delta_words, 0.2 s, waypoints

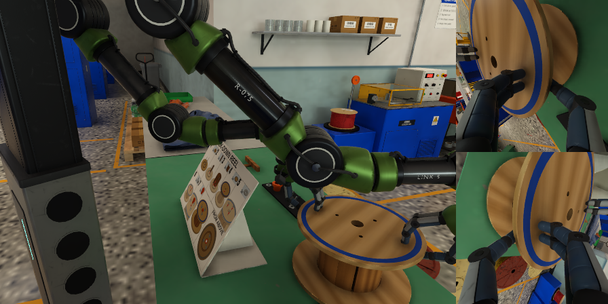R 435 426 535, -51 76 41, -59 -65 47, 28, tips 0 -27 145, 12 18 146, -12 18 146. L 241 427 692, 51 76 -40, -60 65 47, 30, tips 0 28 145, 12 -19 146, -12 -19 146. Base. Camera 1385, 0 36 93, 100 -1 0

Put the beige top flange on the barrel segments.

R down 8 tipnear 1 tipright 1 close 15t500514496i500492498m500492498 L left 1 down 7 tipaway 1 tipleft 1 close 15t500488497i500508498m500508498 B500500500
